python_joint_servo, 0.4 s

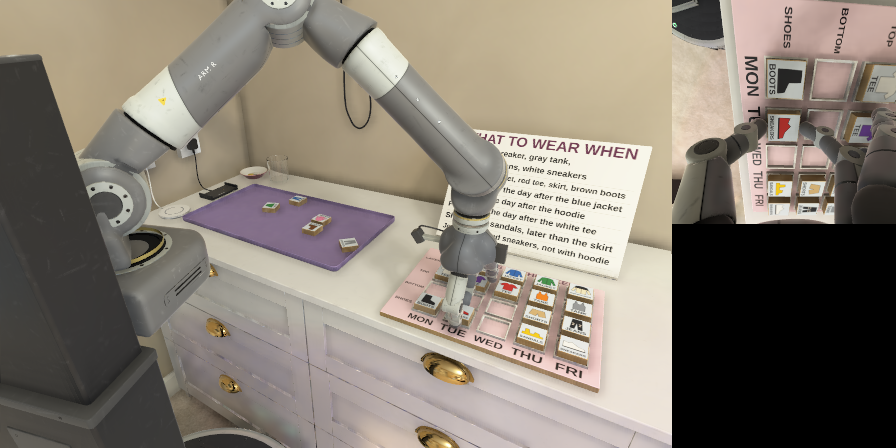R joints 46 46 -32 97 20 53 -92, 269 -544 38, 2 -1 -100, 96 -28 3, 43, tips 0 -35 176, 30 116 164, 0 31 178, -30 116 164. Torso joints 733. Base. Camera -382 -500 533, 85 26 -45, 27 -96 -4
arm.servo_j([0.804, 0.807, -0.557, 1.689, 0.344, 0.930, -1.600])
arm.gripper.move(0.043)
arm.move_thumb(0.000, -0.035, 0.176)
arm.move_index(0.030, 0.116, 0.164)
arm.move_middle(0.000, 0.031, 0.178)
arm.move_ring(-0.030, 0.116, 0.164)
torso.move(0.733)
base.move(0.000, 0.000, 0.000)

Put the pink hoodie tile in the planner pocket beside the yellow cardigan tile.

arm.servo_j([0.781, 0.770, -0.564, 1.706, 0.315, 0.947, -1.602])
arm.gripper.move(0.050)
arm.move_thumb(0.000, -0.038, 0.176)
arm.move_index(0.030, 0.120, 0.162)
arm.move_middle(0.000, 0.036, 0.178)
arm.move_ring(-0.030, 0.120, 0.161)
